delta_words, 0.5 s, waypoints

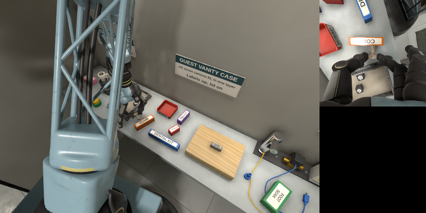R -156 677 503, 11 97 -20, -85 -1 -52, 21, tips 0 -24 175, 30 97 175, 0 20 177, -30 99 175. Camera 745, -4 78 62, 100 5 0

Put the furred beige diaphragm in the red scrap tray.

R right 70 up 25 away 24 tipnear 2 ccw 26 tipleft 1 close 15t500508497i500498501m500488496r500498501
